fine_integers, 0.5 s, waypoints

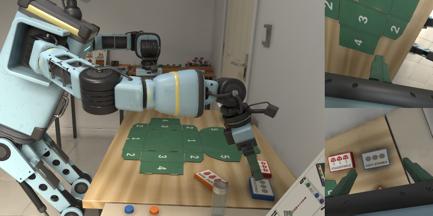R 652 -557 85, 40 -12 -91, -29 -96 0, 106. L 417 25 121, 1 0 -100, -100 6 -1, 0. Base. Camera 326 -1192 437, 12 95 -29, 99 -12 2
65198,-55650,8549,29809,-4337,6431,10600,41718,2540,12121,-21517,22842,-131,0,0,0,0

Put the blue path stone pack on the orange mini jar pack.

67599,-55027,1842,29690,-4415,6539,10600,41705,2583,12035,-21509,22860,-123,0,-15,14,-3
